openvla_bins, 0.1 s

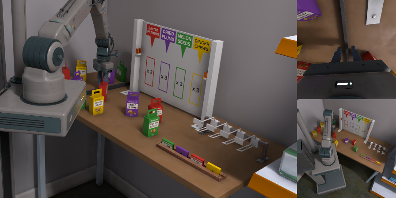R -236 -79 1981, -8 93 37, 68 32 -66, 32. Base. Camera 707, 8 -93 -36

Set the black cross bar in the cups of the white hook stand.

129 130 129 128 128 128 74 128 128 128
